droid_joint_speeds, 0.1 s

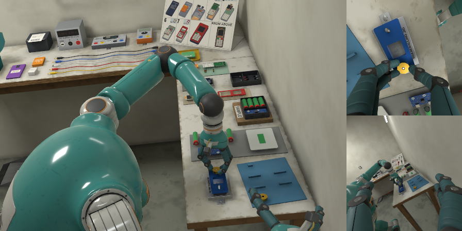R joints 36 60 43 101 -47 86 -106, 442 -342 282, 31 95 -7, 85 -31 -42, 126, tips 0 -75 146, 12 74 147, -12 74 147. L joints 121 66 -84 123 -81 81 -134, 421 121 49, -1 -1 -100, -81 59 0, 17, tips 0 18 145, 12 -17 146, -12 -16 146. Torso joints 357. Base. Camera 100 -1040 995, 15 84 -52, 97 -24 -11

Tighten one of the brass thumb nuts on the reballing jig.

[-0.01, 0.00, 0.01, 0.00, 0.00, 0.00, 0.00, 0.00, 0.000, 0.000, 0.000, 0.000, 0.000, 0.000, 0.000, 0.000, 0.000, -0.11, -0.04, 0.15, 0.00, -0.06, 0.14, -1.71, 0.98, 0.000, 0.000, 0.000, 0.000, 0.000, 0.000, 0.000, 0.000, 0.000, 0.000, 0.000, 0.000, 0.00]
